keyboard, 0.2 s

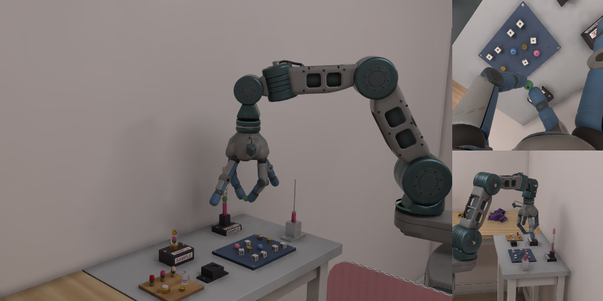R 56 374 1237, 0 100 0, -74 0 68, 11, tips 0 -15 157, 116 0 145, 0 15 157, -116 0 145. Camera 521, 0 21 98, 100 -1 0

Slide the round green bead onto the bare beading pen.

> d31 r28 w19 e6 x4
